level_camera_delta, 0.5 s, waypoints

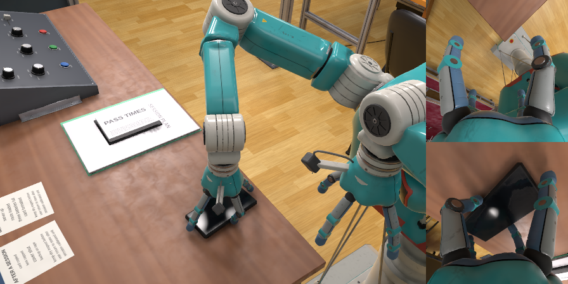R 23 691 535, 0 100 -1, -63 1 78, 66, tips 0 -40 123, 84 0 118, 0 40 123, -83 0 119. L 228 519 382, 0 100 0, -53 0 85, 126, tips 0 73 123, 73 0 123, 0 -73 123, -73 0 123. Camera 703, 0 68 73, 100 -1 0

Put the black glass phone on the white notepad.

R485454515500501500485t500524493i497500502m500464487r502500500 L500500500500500500500
